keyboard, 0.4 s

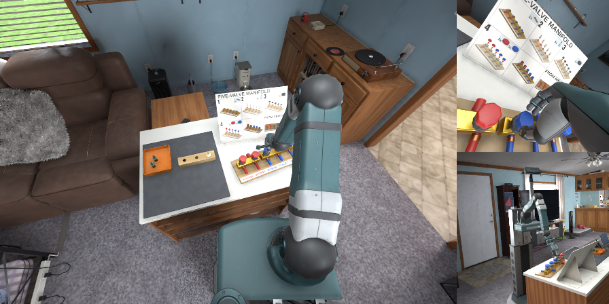R 214 821 576, 0 100 0, 11 0 99, 32, tips 15 23 124, 24 70 126, 6 71 125. Base. Head 0 56. Camera 1744, 0 83 56, 100 0 0

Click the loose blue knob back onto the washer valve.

> d1 f14 z3 thumb 0 2 0 index 0 -2 0 middle 0 -1 0
